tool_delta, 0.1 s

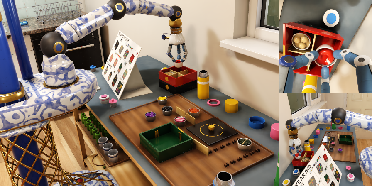R 167 572 1589, 5 100 1, 95 -5 30, 35, tips 0 -25 147, 23 13 147, -23 13 147. Base. Camera 725, -4 43 90, 100 8 0

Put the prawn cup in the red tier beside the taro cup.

R499501500499501500485t500510496i486492494m515492494 B500500500
